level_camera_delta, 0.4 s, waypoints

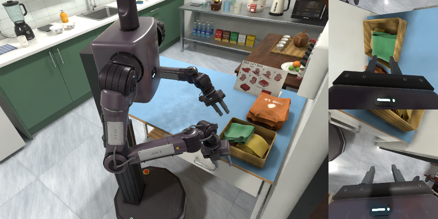R 207 803 592, 40 91 -9, 89 -40 -20, 49. L 272 778 902, 55 73 -40, -59 68 43, 36. Base. Camera 1739, -4 63 77, 100 6 0

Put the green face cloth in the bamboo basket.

R499500500 L463485516499492499523
